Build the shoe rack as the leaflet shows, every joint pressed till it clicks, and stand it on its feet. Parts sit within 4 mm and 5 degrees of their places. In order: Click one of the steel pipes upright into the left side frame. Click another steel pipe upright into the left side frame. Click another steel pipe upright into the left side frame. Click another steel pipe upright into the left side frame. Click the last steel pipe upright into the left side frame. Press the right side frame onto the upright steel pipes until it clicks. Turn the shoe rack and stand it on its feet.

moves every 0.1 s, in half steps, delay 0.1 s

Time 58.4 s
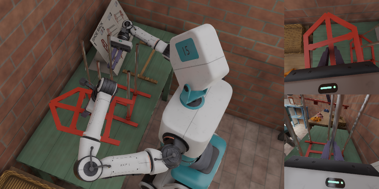C556 R472809501466535412407500536014e555791517 L450776412457590511526501597021e466741334

L502374506e546402508
L506376513501500502500e550410518
L510386523e552416530
L515410545501502502500e546430548
L525438569501504502500e541440563
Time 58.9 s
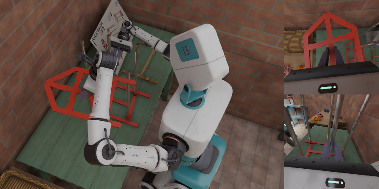C556 R472809501466535412407500536014e555791517 L452744416458590511526500597021e478715338

L533468593501504502500e534456579
L540490611501504502500e525472594
L542502617501506502500e523484604
L542502620501506502500e527492606
L543500618501506502500e536498609
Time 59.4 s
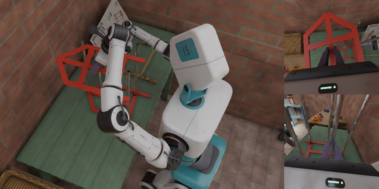C556 R472809501466535412407500536014e555791517 L462738444458590513530501595021e487704362

L542502617501506502500e544504610
L541502615501506502500
L539506607
L529512580501504502500
L517516551
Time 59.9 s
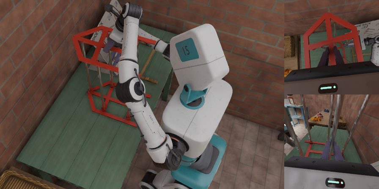C556 R472809501466535412407500536014e555791517 L474740475459590514534501594021e500707393

L507516526
L501516510
hold
L499502498502500499500
hold
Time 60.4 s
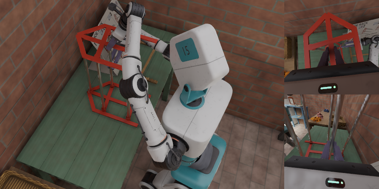C556 R472809501466535412407500536014e555791517 L475743480458590515535500594021e503710399

hold
L500502500
L500508500498502501500
L500518500
L502526499
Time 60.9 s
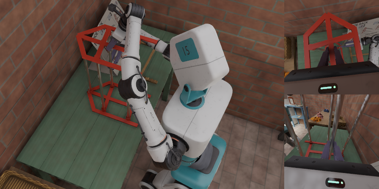C556 R472809501466535412407500536014e555791517 L475745480458590516536501593021e502710399

L500528500
L500528500
L500530500
L502528499
L500536500
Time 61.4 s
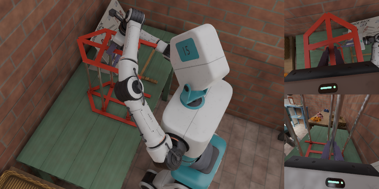C556 R472809501466535412407500536014e555791517 L475751480458589516536500593021e499711397

L500542500
hold
L500544500
hold
hold
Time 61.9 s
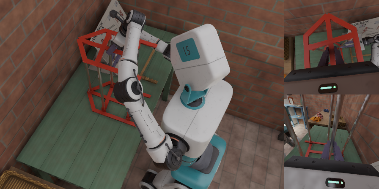C556 R472809501466535413407500536014e555791517 L475751480457588518536499593021e498710395

L500540500493500495510
L500534500493500495525
L502524499
L500510500
L499466498
L502452496502502499500
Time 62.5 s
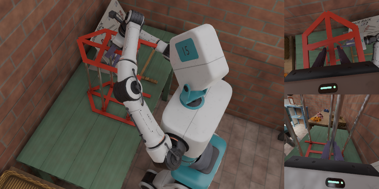C556 R472809501466535412407500536014e556791517 L475752480458590515536501593046e498712396

L491446487504510499500
L478444471508520501503
L464460449516534500500
L456480433520544499505
L450492417524554498500
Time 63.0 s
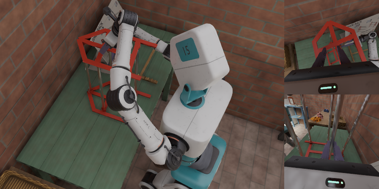C556 R472809501466535412407500536014e555791517 L470740472463588531554493584046e493707385

L449498412526560499500
L449504410527560501500
L453514414527560501500e448594363
L464536436528554502500
L477562461529548507500
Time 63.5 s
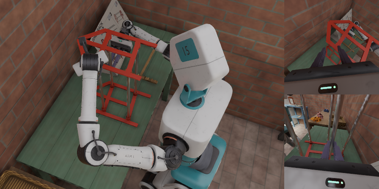C556 R472809501466535412407500536014e556791517 L456741449490575566589477539051e471725342

L491590484532544510500
L503606497534540513500
L505614503534538513500
L507616505534538513500
L508616506533536514500
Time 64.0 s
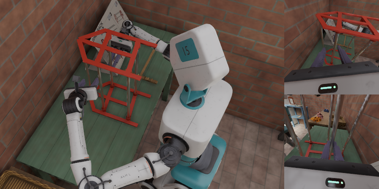C556 R472809501466535412407500536014e555791517 L455767446514550585598482495051e467755321

L511614509533534514500e506586495
L514604522532530512500e500578516
L519590534525522510500
L522562547516514507500
L521534553510508505500
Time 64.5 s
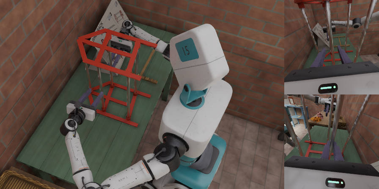C556 R472809501466535412407500536014e555791517 L459795452533528590594497466051e468778322

L523514554
L522506550
L515500539
L509500526500498500460
L506500513500500500460
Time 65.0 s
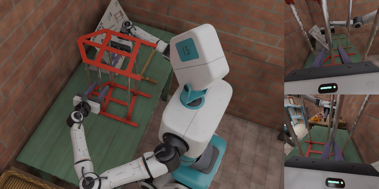C556 R472809501466535412407500536014e555791517 L464797465535526590593500464051e465783332

L501500504500500500460
L499500498500500500460
L499500498500500500479
hold
hold
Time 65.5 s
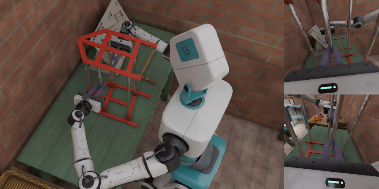C556 R472809501466535412407500536014e555791517 L465798466535526590593500464015e465783334

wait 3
R500490500501500502500 L500490500
R500480500 L502480499500500503500
R500466500504500507500 L503466497504500507500
R497458500506500513500 L503460497505500512500
R497452500507500518500 L503454497506500516500
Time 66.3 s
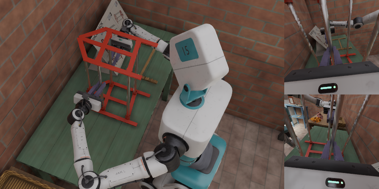C556 R472806501465535413407497536014e556791517 L465794466534526590593503464015e465781333

R497448500507500520500 L505450496507500520500
R497444500510500523500 L506448495508500522500
R496442501511500525500 L505448496511500525500
R496442501513500528500 L505452496512500526500
R496444501513500531500 L505454496512500529500
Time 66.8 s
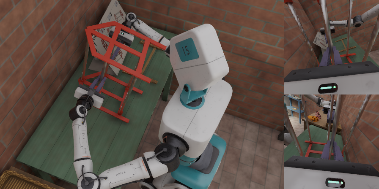C556 R470791501458533416410475535014e560790520 L466781465529526592590525465015e464776330

R496448501513500534500 L507458496512500532500e501480489
R496452501514500535500 L505466496513500534500e502484487
R496460501516500537500 L505476496514500535500e504494489
R494466500516500537500 L505482496514500535500e505502488
R497478500516500537500 L503492497514500535500e505508490
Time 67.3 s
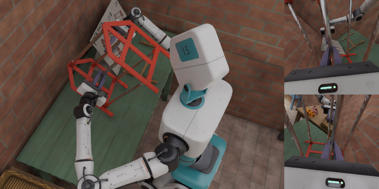C556 R469778502448528420424442529014e562791521 L467772464521522595576558470015e465773327

R497486500516500537500 L503502497514500535500e507512489
R498496501516500537500 L502514499514500535500
R497504500516500537500 L502520499514500535500
R498514501514500535500 L500532500513500534500
R498522501514500535500 L500538500513500534500
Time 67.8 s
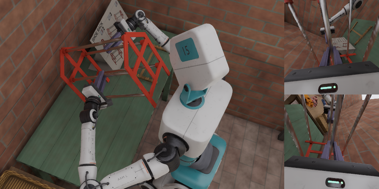C556 R468775502439519423450415519014e566798520 L468774464514514598550585481015e467777324

R500528500513502534500 L500544500512500532500
R502534499513502531500 L500548500510500531500
R502536499512500529500 L499552498511500528500
R502540499512500526500 L497554500511500525500
R502540499510500523500 L498552501508500522500
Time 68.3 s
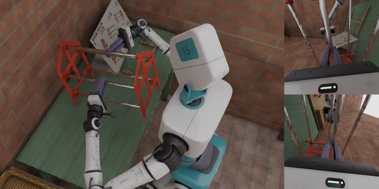C556 R468783502435508425480402507014e570808515 L467786464511506599520598492015e472793323

R502538499508500519500 L500548500506500519500
R502534499507500518500 L499544498506500516500
R502532499506500513500 L499540498505500512500
R502526499 L500530500
R502518499500500503500e498512489 L502520499500500500500
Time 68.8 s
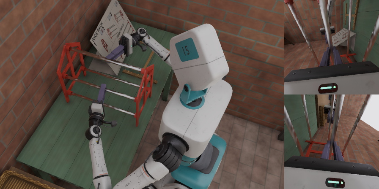C556 R468794501434501425498400500014e572814510 L467799464510500599502600499015e482809325

R502510499 L502512499
hold
hold
R500506503
hold
R500500500 L500500500
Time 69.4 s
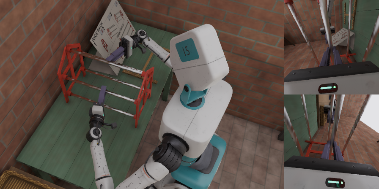C556 R468796501434500425500400499014e571815509 L467802464510499599500600500015e483812326

hold
hold
hold
L500498500
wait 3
R500500500500500500537 L500500500500500497537
L500500500500500500500
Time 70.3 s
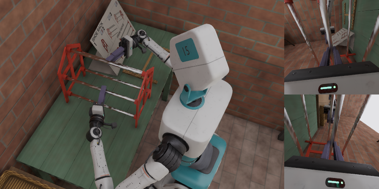C556 R468796501434500425500400500014e572816509 L467802464510500599500600500015e483811326

hold
hold
hold
hold
hold
R507502508 L499502490
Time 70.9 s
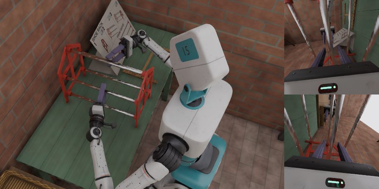C556 R468796501434500425500400500051e571816509 L467802464510500599500600500052e483811326

R517504520 L498504476
R531502536 L495502457
R544496552 L494496437
R552486561 L493484421e534490442
R556476565 L492474414e540490442
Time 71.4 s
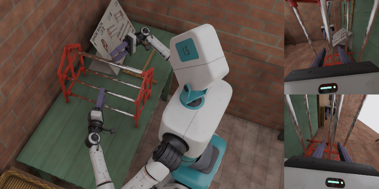C556 R475796509434500425500400500051e575814512 L466802454510500599500600500052e487810318

R551472556 L493474424500502500500e538496455
R539478543 L496478443e530498467
R522488526 L497486466
R509496511
hold
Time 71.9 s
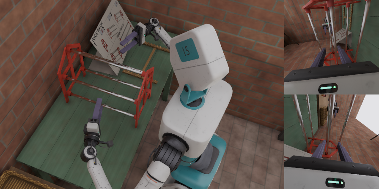C556 R487790522434500425500400500051e580809518 L464796437511501599500600499052e495808306

L498500501
hold
hold
hold
hold
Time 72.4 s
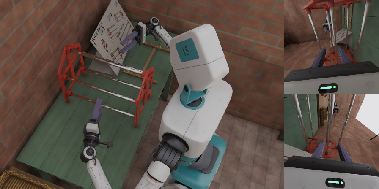C556 R487790522434500425500400500051e580809518 L464796437511500599500600500052e495808306

hold
hold
hold
hold
hold
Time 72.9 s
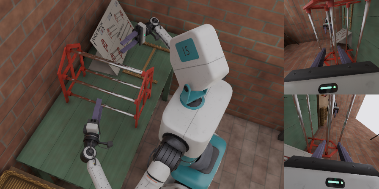C556 R487790522434500425500400500051e580809518 L464796437511500599500600500052e495808306

done
